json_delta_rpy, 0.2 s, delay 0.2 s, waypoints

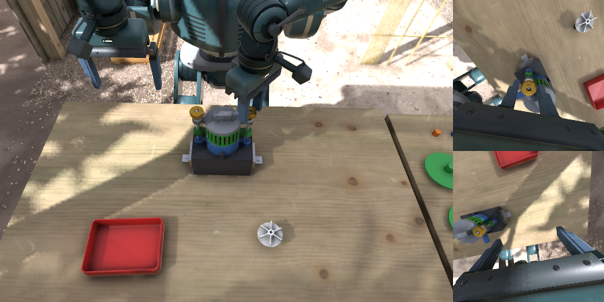R 374 -183 244, 0 0 -100, 0 -100 0, 110. L 393 64 189, -1 1 -100, 75 -66 -1, 36. Base. Camera 822 7 640, -58 1 -81, -1 100 2

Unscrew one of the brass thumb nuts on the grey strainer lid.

{"right": {"position": {"x": 0.0, "y": -0.1, "z": -0.1}}, "left": {"position": {"x": 0.3, "y": -1.1, "z": 0.3}, "rotation": {"roll": -0.6, "pitch": 0.2, "yaw": -56.0}}, "base": {"forward": 0.4, "left": 0.0, "turn_left": 0.0}}
